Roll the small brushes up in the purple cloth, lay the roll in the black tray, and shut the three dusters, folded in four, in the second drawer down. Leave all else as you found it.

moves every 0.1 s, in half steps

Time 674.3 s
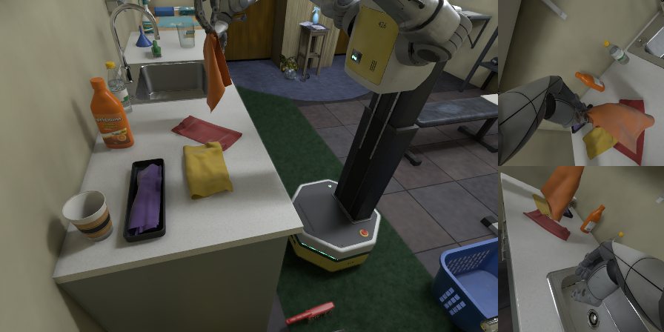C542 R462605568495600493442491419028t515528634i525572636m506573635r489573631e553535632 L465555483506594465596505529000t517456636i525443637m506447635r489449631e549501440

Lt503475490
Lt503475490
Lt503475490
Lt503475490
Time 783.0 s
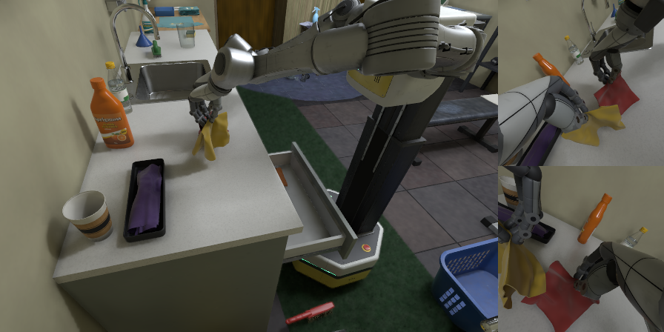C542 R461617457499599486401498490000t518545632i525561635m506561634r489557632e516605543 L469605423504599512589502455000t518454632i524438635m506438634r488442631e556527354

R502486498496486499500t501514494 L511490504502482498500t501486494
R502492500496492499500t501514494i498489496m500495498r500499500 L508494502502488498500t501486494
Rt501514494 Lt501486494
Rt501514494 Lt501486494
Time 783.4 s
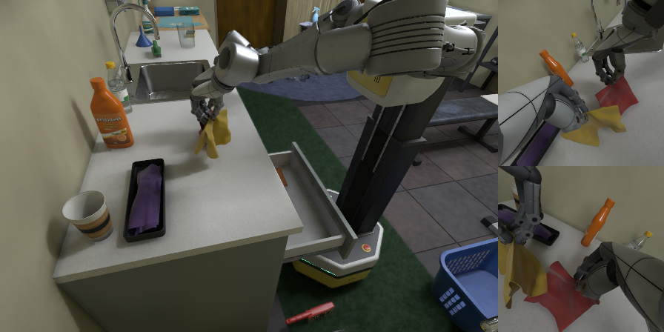C542 R461615457501599484401499485000t518545632i524561635m506561634r489556632e515604545 L470604423504599513592501461000t518453632i524438635m506438634r488442631e557527353

Rt501514495 Lt501486494
Rt501514495 Lt501486494
Rt501514495 Lt501486494
Rt501514494m500495498 Lt501486494
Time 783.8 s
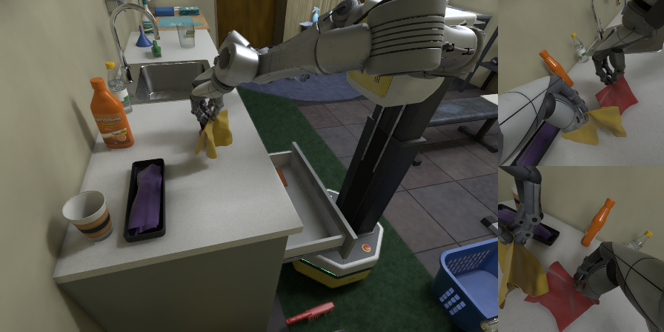C542 R461615457501599484401499485000t518545633i524561635m507561634r489556632e515604545 L470604423504599513592501461000t518453632i524438635m506438634r488442631e557527353

Rt501515494 L506502503t501486494
Rt501515494 Lt501486494
Rt501515494 L504502503t501486494
Rt501515494m499494498 Lt501486494
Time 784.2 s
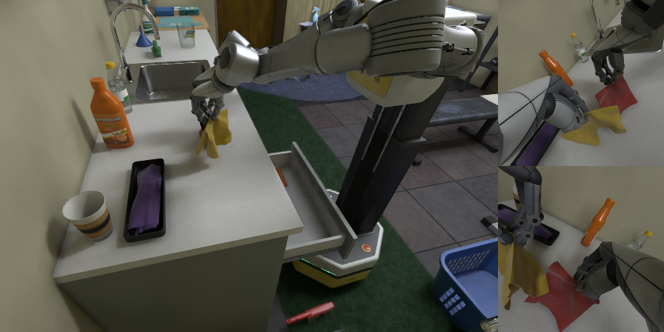C542 R461615457501599484401499485000t518545633i524561635m507561635r489556632e515604545 L470604423504599513592501461000t518453632i524438635m506438634r488442631e557527353

Rt501515494 Lt501486494
Rt501515494 Lt501486494
Rt501515494r500499500 L504502501t501486494
Rt501515494 Lt501486494
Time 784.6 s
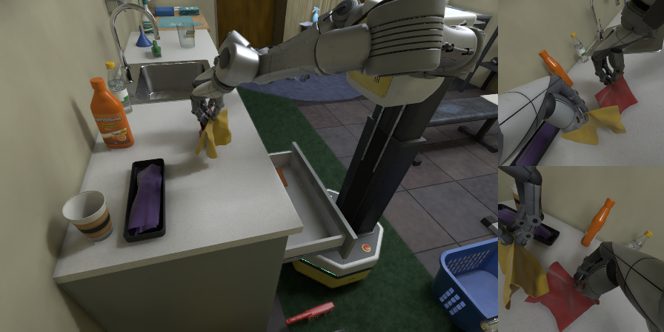C542 R461615457501599484401499485000t518545633i524561635m506560635r489555632e515604545 L470604423504599513592501461000t518453632i524438635m506438634r488442631e557527353

Rt501515494 Lt501486494
Rt501515494 Lt501486494
Rt501515494i499488496 Lt501486494
Rt501515494 Lt501486494
Rt501515494 Lt501486494
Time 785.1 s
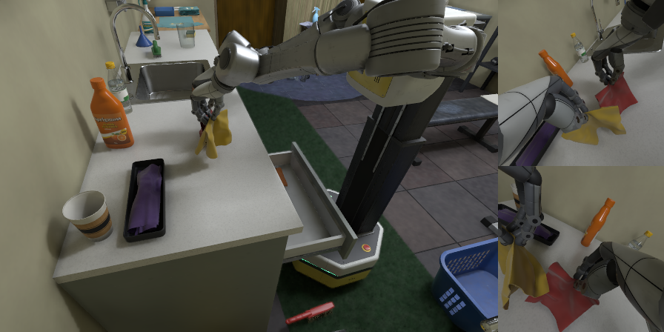C542 R461615457501599484401499485000t518545633i525560635m506560635r489555632e515604545 L470604423504599513592501461000t518453632i524438635m506438634r488442631e557527353

Rt501516494 Lt501486494
Rt501516494 Lt501486494
Rt501516494m500494498 Lt501486494
R502496500t501516494e494484499 L502496500t501486494e497488506
R502482500t501516493r500499500e494472499 L504482501t501486494e497476506
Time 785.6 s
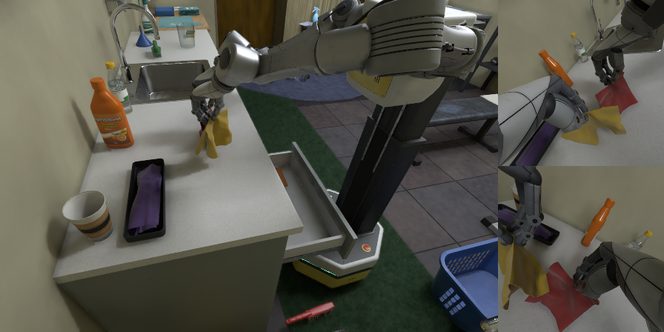C542 R461615457501599484401499485000t518545633i525560636m506560635r489555632e515603545 L470604423504599513592501461000t518453632i524438635m506438634r488442631e557527353

R502466500t501516493i497488495m500494497e494458497 L504466501t501486494e497462506
R504452501t501516493e495452495 L504454501t501486494e497454504
R504446501t501517493e493446495 L504446501t501486494e499448506
R502452500t501517493e495450495 L504452501t501486494e497452506
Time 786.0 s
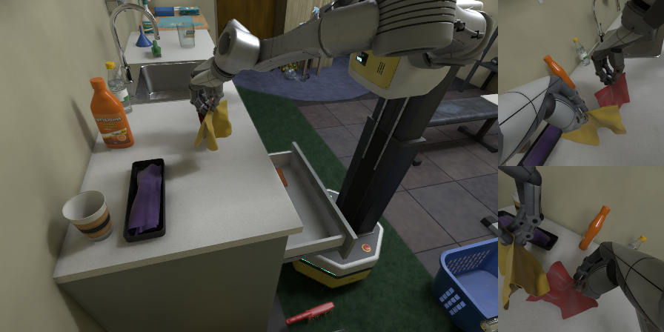C542 R461606457501599484401498485000t518545633i524560636m506559635r489554632e515594545 L470595423504599513592501461000t518453632i524438635m506438634r488442631e557518353

R502456500t501517494e497452495 L502456500t501486494e497454506
R502458500t501517494e497452495 L502460500t501486494e497456506
R502458500t501517493e497454495 L502460502t501486494e497456504
R502458500t501517493e497454495 L504458503t501486494e497456504
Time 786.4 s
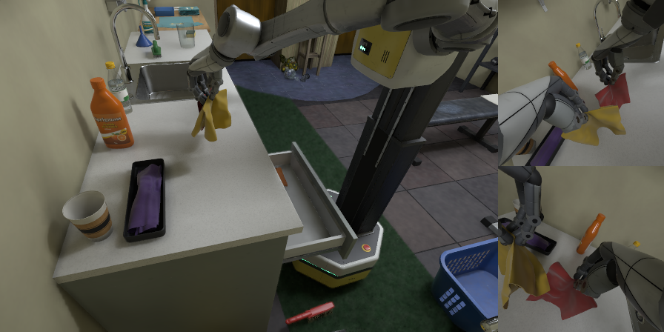C542 R461596457501599484401499485000t518545633i524560636m506559635r489554632e515585545 L470585423504599513592501461000t518453632i524438635m506438634r488442631e557509353

R502460500t501517493e497454495 L504460501t501486494e497458504
R504470501t501516493e500458498 L504470501t501486494e495464503
Rt501516493e500474498 L504488501t501486494e495478503
R502498500t501516493 Lt501486494
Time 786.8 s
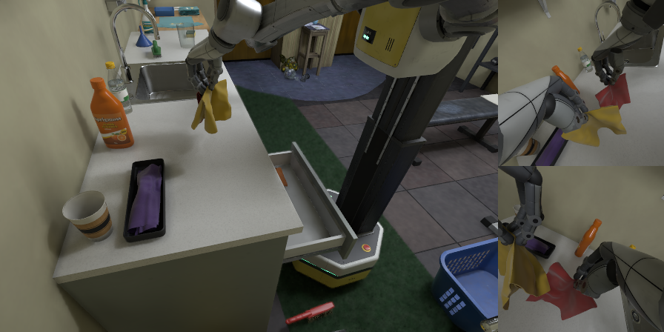C542 R461590457501599484401498485000t518545633i524560636m506559635r489554632e515578545 L470579423504599513592502461000t518453632i524438635m506438634r488442631e557502353

Rt501517493 Lt501486494
Rt501517493 Lt501486494
Rt501517493 Lt501486494
Rt501517493 Lt501486494
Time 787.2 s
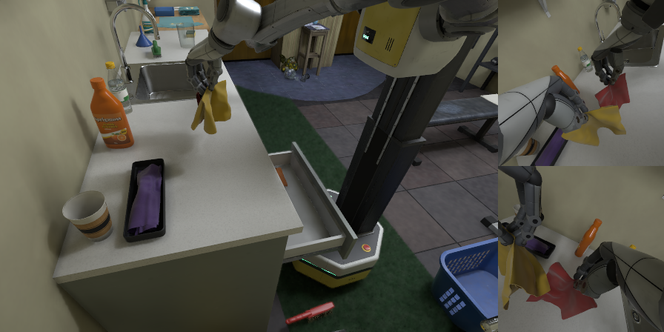C542 R461590457501599484401499485000t518545633i524560636m506559635r489554632e515578545 L470579423504599513592501461000t518453632i524438635m506438634r488442631e557502353

Rt501517493 Lt501486494
R504502499t501517493 L504500501500498500500t501486494
R507504497500498500500t501517493 L508502500500494500500t501486494
R509506496500494500500t501517493 L513506496502488498500t501486494
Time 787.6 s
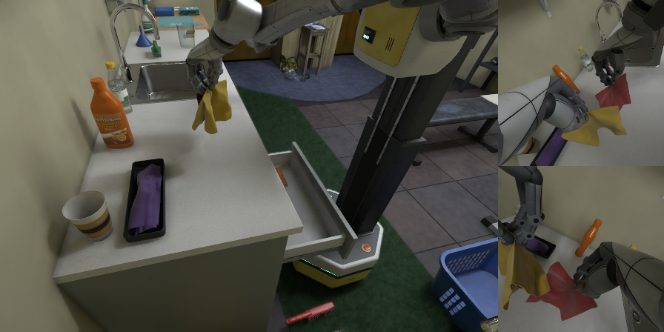C542 R461590457501599484401499484000t518545633i524560636m506559635r489554632e515578545 L470579423504599513593501463000t518453632i524438635m506438634r488442631e557502353

R516508493498492498500t501517493 L520508494503482496500t501486494
R518510489499490496500t501517493 L525510495503478496500t501486494
R521512488499490496500t501517493 L527510495505476497500t501486494
R520512490499490496500t501517493 L526510493505476497500t501486494
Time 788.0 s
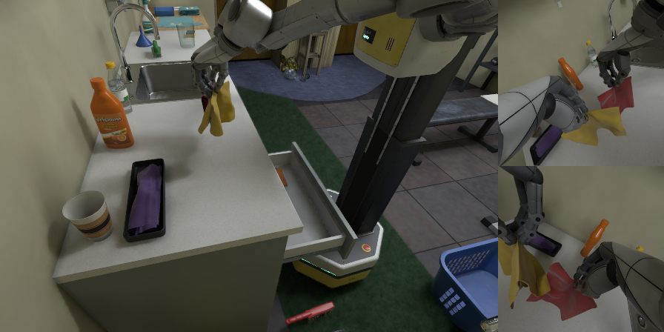C542 R465592455504599483402501478000t518545633i524560636m506559635r489554632e516579546 L474581422504599516597500477000t518453632i524438635m506438634r488442631e560505349

R520514490497490495500t501517493 L526510493503476496500t501486494
R519512487497490495500t501517493 L525512495503476494500t501486494
R518512489497490495500t501517493 L525512495503476494500t501486494
R520512490499490496500t501517493 L526510493503476496500t501486494
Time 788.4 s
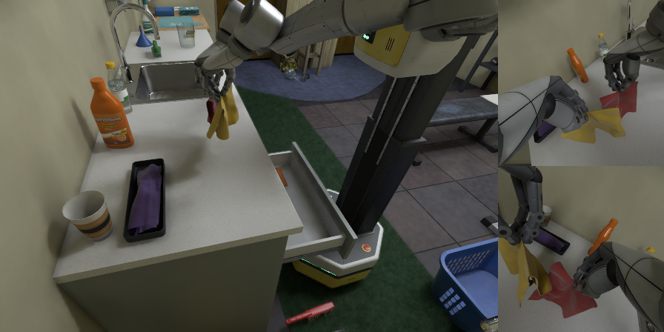C542 R468595452509598482404504471000t518545633i524560636m506559635r489554632e517581546 L479583421504598520600497494000t518453632i524438635m506438634r488442631e562509346

R520512490499490496500t501517493 L526510493503476496500t501486494
R518512489497490495500t501517493 L525510495503476494500t501486495e503502496
R516510491497492495500t501517493 L521510496503480496500t501486495e502496498
R511508496498494498500t501517493 L515508497502486498500t501487494e500496502
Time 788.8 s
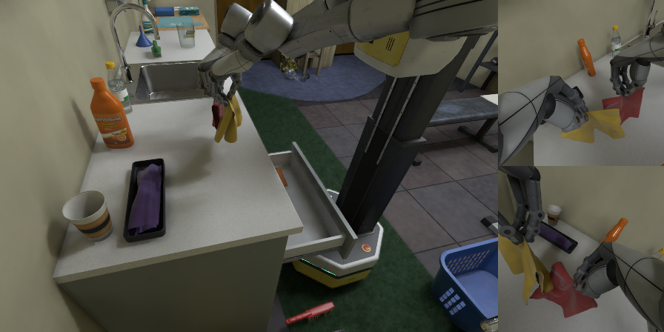C542 R472597450513597482407506464000t518545633i524560636m506559635r489554632e518582546 L484585419503597523599494511000t518453632i524438635m506438634r488442631e563510344

R506504499t501517493 Lt501486494m500505498r500501500e500500500
Rt501517493 Lt501487494
Rt501517493 Lt501486494
R502500500t501517493 Lt501486494
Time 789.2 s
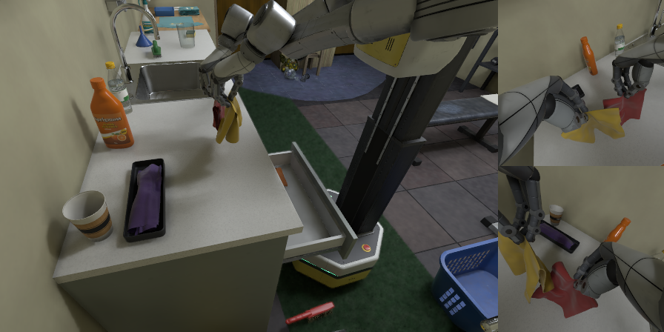C542 R473598449514597482407506463000t518545633i524560636m506559635r489554632e518582546 L484585419503597523599494514000t518453632i524438635m507439634r488443631e564511344

Rt501517493 Lt501486494
Rt501517493 Lt501486494
Rt501517493 Lt501486494
R504498501t501517493 Lt501486494
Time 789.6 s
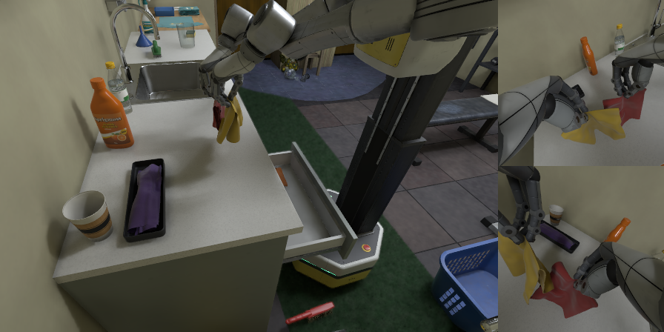C542 R473598449514597482407506463000t518545633i524560636m506559635r489554632e518582546 L484585419503597523599494514000t518453632i524438635m507439634r488443631e564511344

Rt501517493 Lt501486494
R502500500t501517493 Lt501486494
Rt501517493 Lt501486494
Rt501517493 Lt501486494
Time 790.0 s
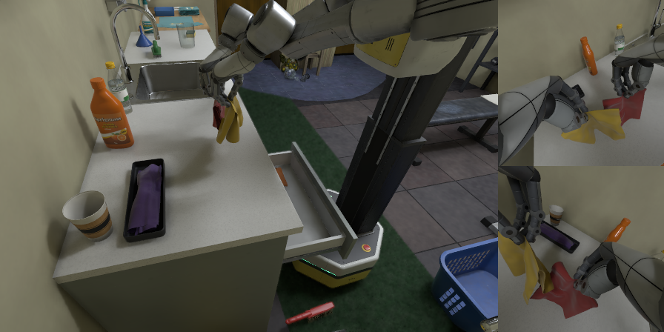C542 R473597449514597482407506463000t518545633i524560636m506559635r489554632e518582546 L484585419503597523599494514000t518453632i524438635m507439634r488443631e564511344

Rt501517493 Lt501486494
Rt501517493 Lt501486494
Rt501517493 Lt501486494
Rt501517493 Lt501486494
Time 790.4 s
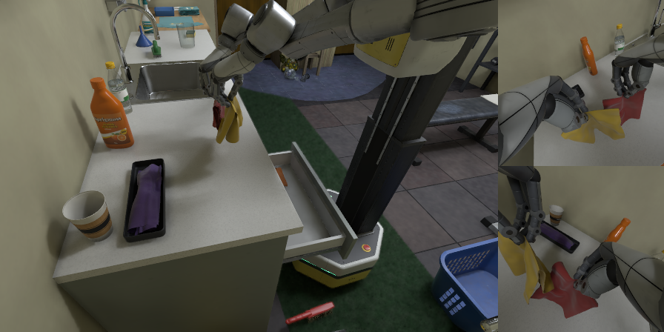C542 R473597449514597482407506463000t518545633i524560636m506559635r489554632e518582546 L484585419503597523599494514000t518453632i524438635m507439634r488443631e564511344

Rt501517493 Lt501486494
Rt501517493 Lt501486494
Rt501517493 Lt501486494 B493500500
Rt501517493 Lt501486494 B481501500
Rt501517493 Lt501486494 B471501500
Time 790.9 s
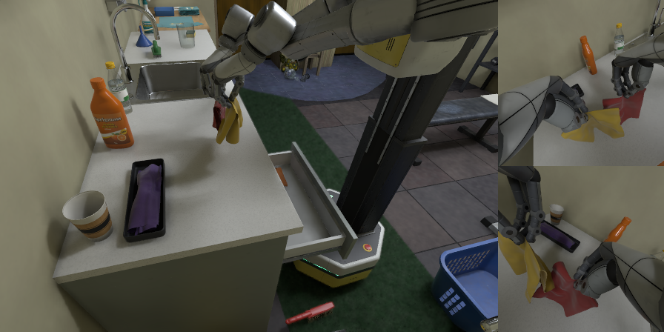C542 R474598450515597482407507463000t518545633i524560636m506559635r489554632e521582546 L486586419503597523599493514000t518453632i524438635m507439634r488443631e567510344

Rt501517493 Lt501486494 B472501499
Rt501517493 Lt501486494 B483500499
Rt501517493 L491508504t501486494
Rt501517493 Lt501486494
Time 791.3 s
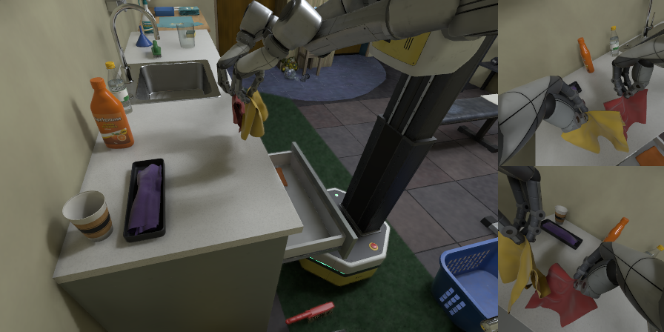C542 R486596452513597482407505463000t518545633i524560636m506559635r489554632e529582549 L498583422502597523599495514000t518453632i524438635m507439634r488443631e573511347

Rt501517493 Lt501486494
Rt501517493 Lt501486494
Rt501517493 Lt501486494
Rt501517493 Lt501486494
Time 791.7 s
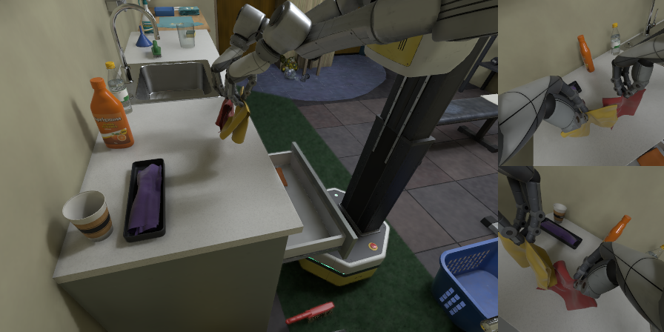C542 R483598452514597482407507463000t518545633i524560636m506559635r489554632e528582549 L494585421503597524599494514000t518453632i524438635m507439634r488443631e573511347

Rt501517493 Lt501486494
Rt501517493 Lt501486494
Rt501517493 Lt501486494
Rt501517493 Lt501486494
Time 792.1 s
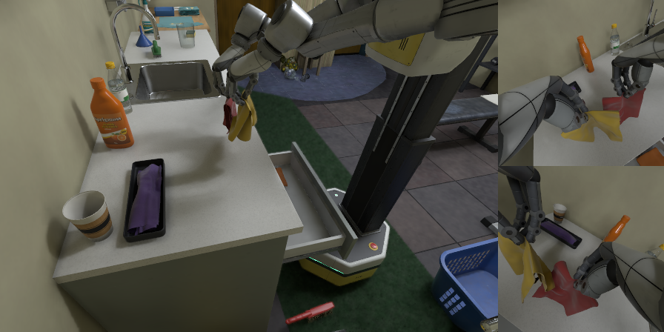C542 R483598452514597482407506463000t518545633i524560636m506559635r489554632e529582549 L494585422503597523599494514000t518453632i524438635m507439634r488443631e573511347

Rt501517493 Lt501486494
Rt501517493 Lt501486494
Rt501517493 Lt501486494
Rt501517493 Lt501486494
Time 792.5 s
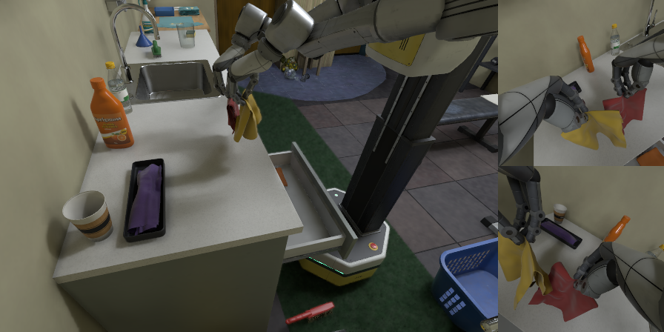C542 R483597452514597482407506463000t518545633i524560636m506559635r489554632e528582549 L495585422503597523599494514000t518453632i524438635m507439634r488443631e573511347

Rt501517493 Lt501486494
Rt501517493 Lt501486494
Rt501517493 Lt501486494
Rt501517493 Lt501486494
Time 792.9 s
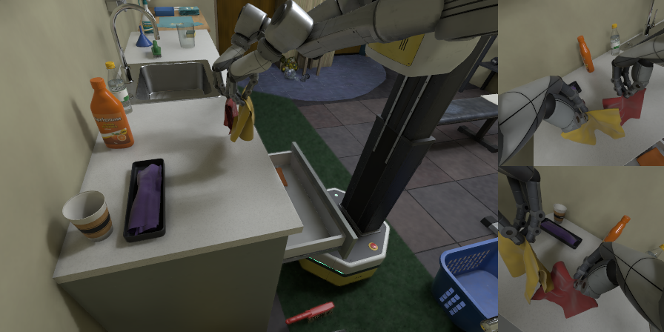C542 R483597452514597482407506463000t518545633i524560636m506559635r489554632e528582549 L495585422503597523599494514000t518453632i524438635m507439634r488443631e573511347

Rt501517493 Lt501486494
Rt501517493 Lt501486494
Rt501517493 Lt501486494
Rt501517493 Lt501486494
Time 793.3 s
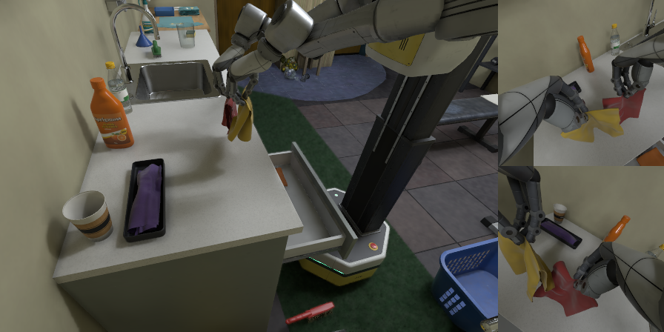C542 R483597452514597482407506463000t518545633i524560636m506559635r489554632e528582549 L495585422503597523599494514000t518453632i524438635m507439634r488443631e573511347

Rt501517493 Lt501486494
Rt501517493 Lt501486494
Rt501517493 Lt501486494
Rt501517493 Lt501486494
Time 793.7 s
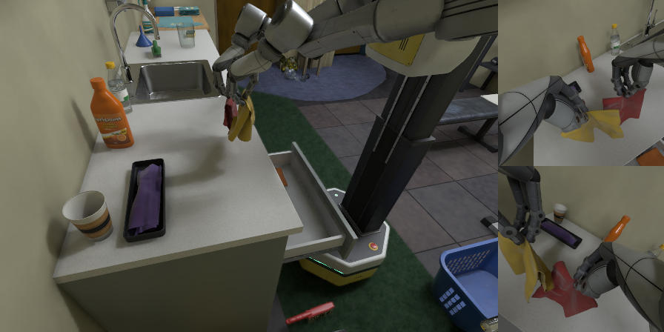C542 R483597452514597482407506463000t518545633i524560636m506559635r489554632e528582549 L495585422503597523599494514000t518453632i524438635m507439634r488443631e573511347

Rt501517493 Lt501486494
Rt501517493 Lt501486494
Rt501517493 Lt501486494
Rt501517493 Lt501486494
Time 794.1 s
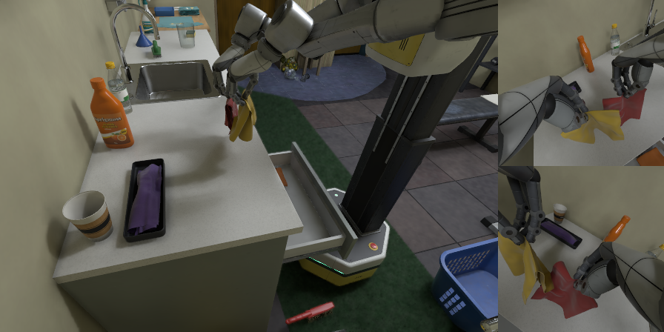C542 R483597452514597482407506463000t518545633i524560636m506559635r489554632e528582549 L495585422503597523599494514000t518453632i524438635m507439634r488443631e573511347

Rt501517493 Lt501486494
Rt501517493 Lt501486494
Rt501517493 Lt501486494
Rt501517493 Lt501486494
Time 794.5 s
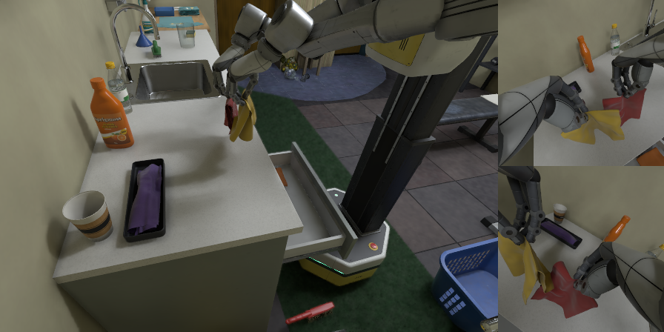C542 R483597452514597482407506463000t518545633i524560636m506559635r489554632e528582549 L495585422503597523599494514000t518453632i524438635m507439634r488443631e573511347

Rt501517493 Lt501486494
Rt501517493 Lt501486494
Rt501517493 Lt501486494
Rt501517493 Lt501486494
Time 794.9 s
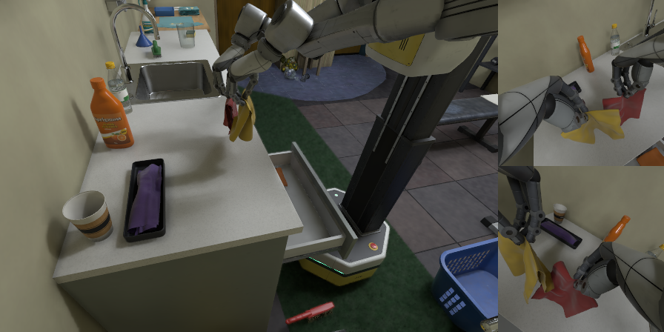C542 R483597452514597482407506463000t518545633i524560636m506559635r489554632e528582549 L495585422503597523599494514000t518453632i524438635m507439634r488443631e573511347

Rt501517493 Lt501486494
Rt501517493 Lt501486494
Rt501517493 Lt501486494
Rt501517493 Lt501486494
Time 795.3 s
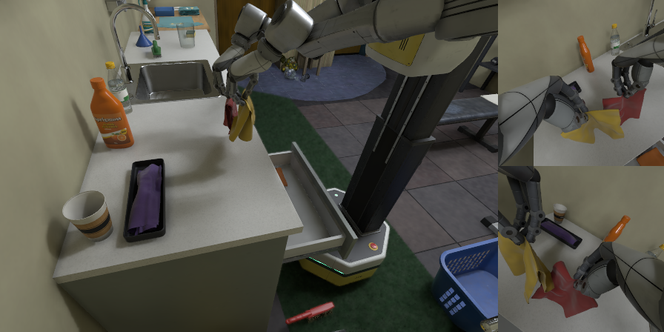C542 R483597452514597482407506463000t518545633i524560636m506559635r489554632e528582549 L495585422503597523599494514000t518453632i524438635m507439634r488443631e573511347

Rt501517493 Lt501486494
Rt501517493 Lt501486494
R511502496500498500500t501517493 L511502498498502498500t501486494
R525506486502496498500t501517493 L525504488498504498500t501486494
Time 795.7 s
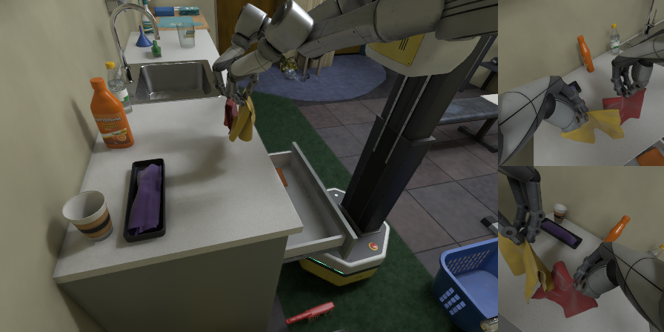C542 R484597452514597482407506463000t518545633i524560636m506559635r489554632e529582549 L495585421504597523599493513000t518453632i524438635m507439634r488443631e573511347

R544508474505494495500t501517493 L541508475497506495500t501486494
R558510462507490493500t501517493 L556512464496510491500t501486494
R566514456507488493500t501517493 L563514459496512489500t501486494
R567514456507488493500t501517493 L565514459496510489500t501486494
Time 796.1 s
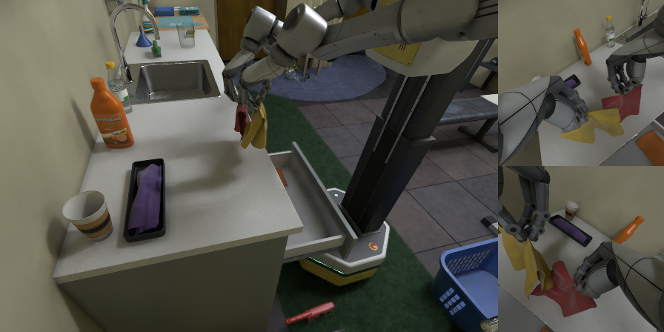C542 R494600444519597487410512458000t518545633i524560636m506559635r489554632e528584542 L506587414510597520599489507000t518453632i524438635m507439634r488443631e581509341

R567514458507488493500t501517493 L564514461496510489500t501486494e553476469
R567514460509488494500t501517493 L564514463496512489500t501486494e552472473
R568516464510490492500t501517493 L565514468496512489500t501486494
R571518471508490491500t501517493 L568518474496510487500t501486494
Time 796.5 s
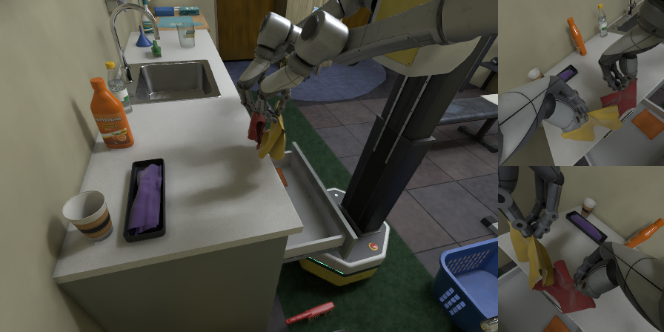C542 R509603436524597495415519452000t518545633i524560636m506559635r489554632e528585533 L520590406518597517598482500000t518453632i524438635m507439634r488443631e591506335

R573520479508490491500t501517493 L568520483497510485500t501486494
R576522488508490489500t501517493 L569524489497510485500t501486494
R574526494509490487500t501517493 L568526495496510487500t501486494
R572530495506492489500t501517493 L567530499496508487500t501486494
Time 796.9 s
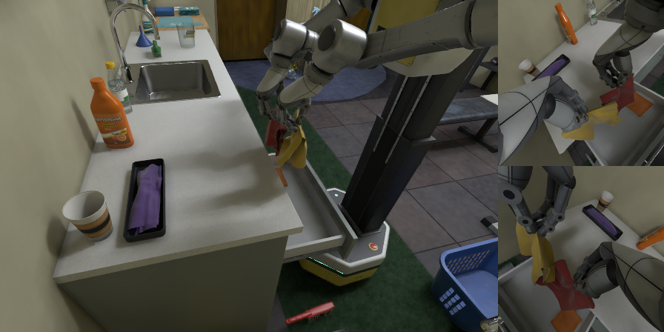C542 R524607432531595503420528447000t518545633i524560636m506559635r489554632e531589527 L534594402528595513596473493000t518453632i524438635m507439634r488443631e598505332

R567538499506494491500t501517493 L561538499498504487500t501486494
R557546501505498495500t501517493e517520487 L553546502498502491500t501486494e516516489
R546558503502502500500t501517493e521524498 L542558504498498498500t501486494e510532490
R535568507499508504500t501517493 L533568508497494504500t501486494e509548487
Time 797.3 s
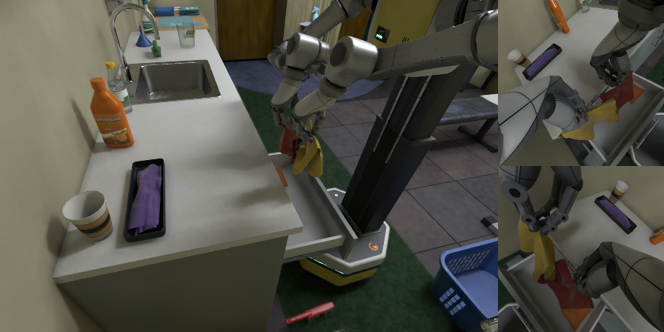C542 R536616432534594506422532447000t518545633i524560636m506559635r489554632e536594527 L546604402533594512594467492000t518453632i524438635m507439634r488443631e600510330

R531576508499510504500t501517493 L529576510497490506500t501486494
R529578510499510506500t501517493 L526578511497490506500t501486494
R529578508499508506500t501517493 L525578509499490506500t501486494
R529578510499508506500t501517493 L525578509499490506500t501486494
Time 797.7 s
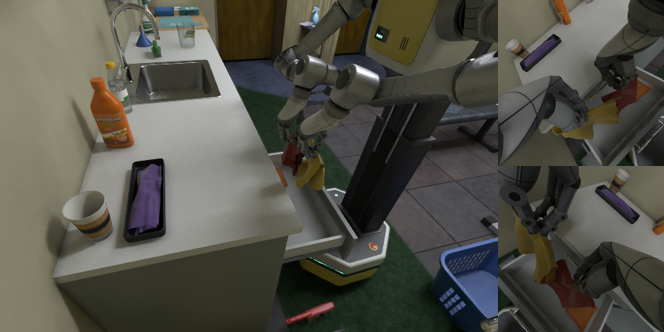C542 R542632433531595504417529452000t518545633i524560636m506559635r489554632e544602530 L551619403529595512596471500000t518453632i524438635m507439634r488443631e600526329

R529578510499510506500t501517493 L527578509497490506500t501486494
R529578510498510508500t501517493e537530509 L524578511497490507500t501486494e512570500
R529578510496510509500t501517493e537528509 L522578510496490509500t501486494e516572503
R529578510494510511500t501517493e542528512 L522578510496490511500t501486494e522576504
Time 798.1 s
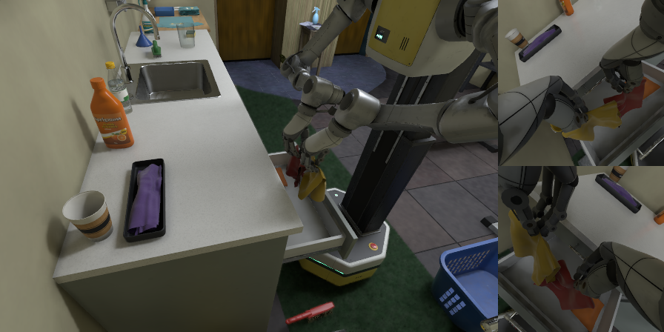C542 R548648434526597501413524458000t518545633i524560636m506559635r489554632e552608534 L555636405523596512597476507000t518453632i524438635m507439634r488443631e601542329

R529580510494510511500t501517493e547530511 L523578508495490513500t501486494e528578505
R531580508494510511500t501517493e549528509 L523578508495490513500t501486494e529576508
R531578510494512511500t501517493e549528507 L523580508495490513500t501486494e530574512
R531578510493512513500t501517493e551526508 L523578508495490513500t501486494e532572514
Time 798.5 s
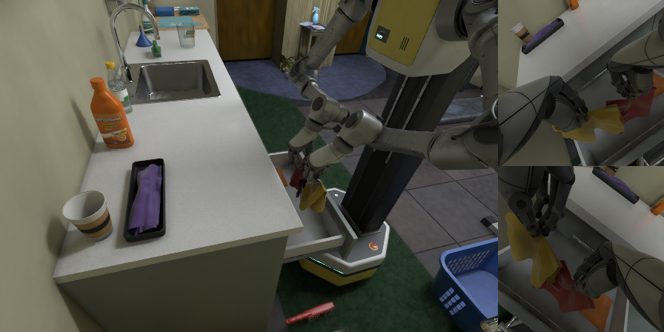C542 R554664436518598495408515464000t518545633i524560636m506559635r489554632e562614537 L559652406514599510598485515000t518453632i524438635m507439634r488443631e605560332

R535576511494508509500t501517493e548524505 L522574510496492509500t501486494e530566516
R539572509495506505500t501517493e544520502 L524570511499494506500t501486494e528556515
R537558509498504500500t501517493 L521558508499496504500t501486494e520538512
R531544508t501517493 L517544505t501486494
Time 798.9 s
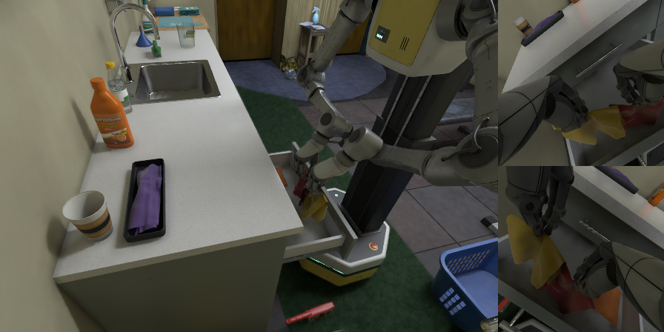C542 R561678437514599492406511468000t518545633i524560636m506559635r489554632e571619538 L564666408509599509598490519000t518453632i524438635m507439634r488443631e610572336

R517526505501500496500t501517493 L509526506500500500500t501486494
Rt501517493 L504512503t501486494
R500502502t501517493 Lt501486494
Rt501517493 Lt501486494
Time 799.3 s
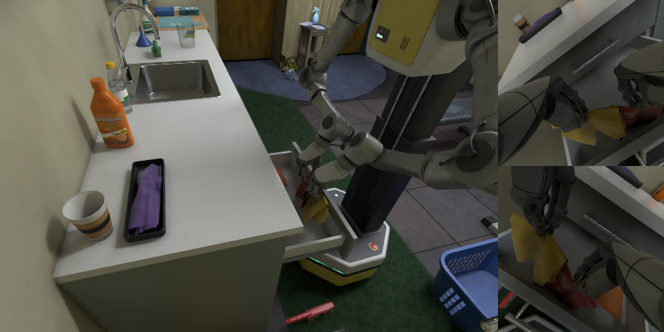C542 R563681438516598492406512468000t518545633i524560636m506559635r489554632e573619538 L565669408508599509598490519000t518453632i524438635m507439634r488443631e611575337

Rt501517493 Lt501486494
Rt501517493 Lt501486494
Rt501517493 Lt501486494
R498504502t501517493 L495500503t501486494
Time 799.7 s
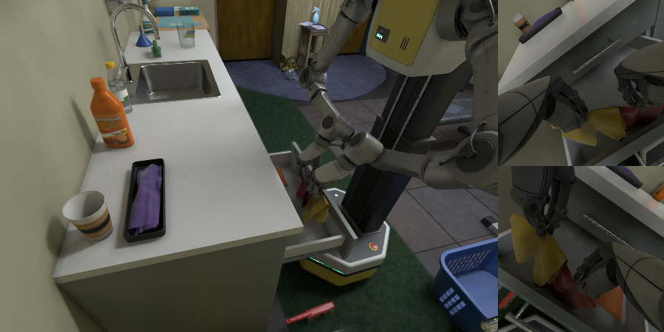C542 R564681438516598492406512468000t518545633i524560636m506559635r489554632e573619538 L565669408508599509598490519000t518453632i524438635m507439634r488443631e611575337

Rt501517493 Lt501486494
Rt501517493 Lt501486494
R498502502t501517493 Lt501486494
Rt501517493 Lt501486494
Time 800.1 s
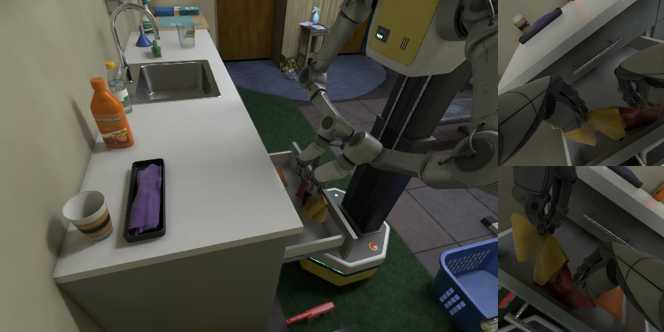C542 R563682438516598492406512468000t518545633i524560636m506559635r489554632e573619538 L565669408508599509598490519000t518453632i524438635m507439634r488443631e611575337

Rt501517493 Lt501486494
R500502502t501517493 Lt501486494
Rt501517493 Lt501486494
Rt501517493 Lt501486494
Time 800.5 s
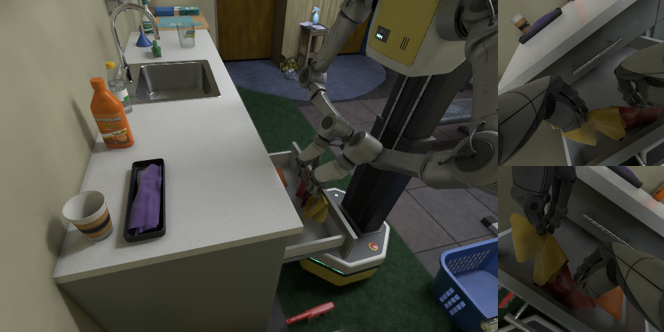C542 R563682438516598492406512468000t518545633i524560636m506559635r489554632e573619538 L565669408508599509598490519000t518453632i524438635m507439634r488443631e611575337

Rt501517493 Lt501486494
Rt501517493 Lt501486494
Rt501517493 Lt501486494
Rt501517493 Lt501486494
Rt501517493 Lt501486494
Rt501517493 L500504502t501486494
R494506501t501517493 L500506502t501486494
R484510497498500500500t501517493 L502510502500500498500t501486494
R474516495496500499500t501517493 L502514502501500496500t501486494
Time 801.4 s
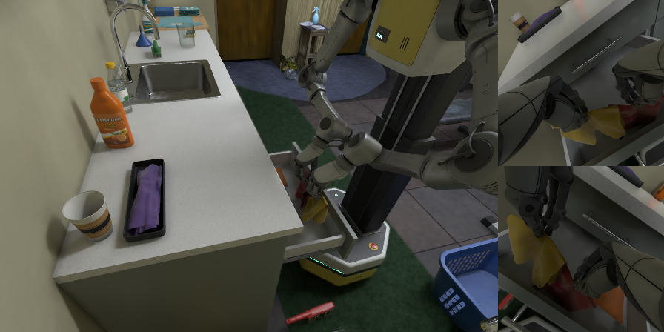C542 R561683437516598492406512468000t518545633i524560636m506559635r489554632e573619538 L565670409509599509597489519000t518453632i524438635m507439634r488443631e611575337

R469518494496500497500t501517493 L502518502501500496500t501486494
R467520494496500497500t501517493 L500520502501500496500t501486494
R467522492t501517493e482494488 L500520502501500496500t501486494
R469524494496500499500t501517493e482494488 L500518502t501486494
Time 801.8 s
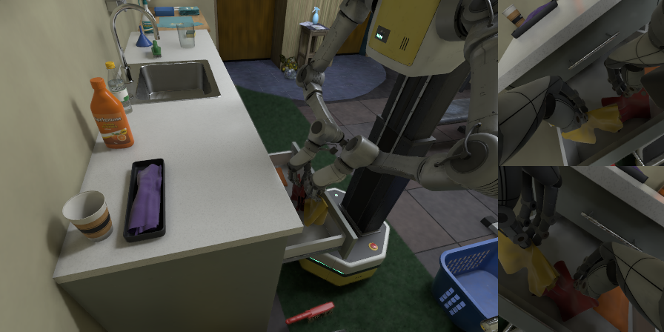C542 R554687435517598490406513468000t518545633i524560636m506559635r489554632e570618537 L565674409512599510597486519000t518453632i524438635m507439634r488443631e610577338

R469524494496500499500t501517493 L498518502500500498500t501486494
R469524494496500499500t501517493 L498516502t501486494
R469526494496500501500t501517493 L498516502t501486494
R471526494494500501500t501517493 L496516499t501486494e496496499
